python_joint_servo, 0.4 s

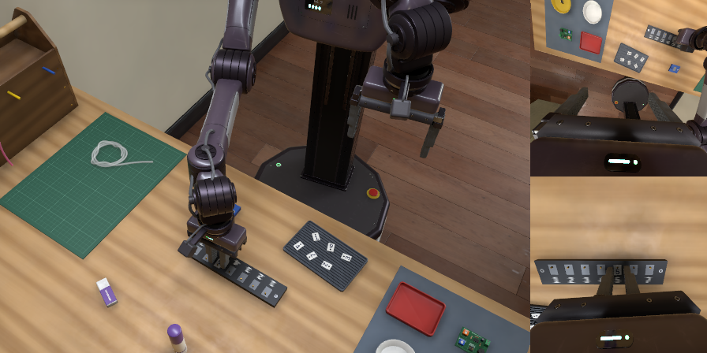R joints 50 -10 -9 44 -23 -92 42, 665 -58 824, 6 -1 -100, -11 -99 0, 18. L joints 146 21 -137 82 -81 53 133, 526 208 1161, 0 0 -100, 0 -100 0, 110. Torso joints 698. Camera 1141 230 1778, -59 -23 -78, -37 93 0
right.servo_j([0.881, -0.177, -0.155, 0.760, -0.396, -1.597, 0.740])
right.gripper.move(0.018)
left.servo_j([2.556, 0.364, -2.392, 1.431, -1.413, 0.924, 2.319])
left.gripper.move(0.110)
torso.move(0.698)

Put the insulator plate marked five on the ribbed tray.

right.servo_j([0.878, -0.176, -0.154, 0.772, -0.398, -1.611, 0.741])
right.gripper.move(0.017)
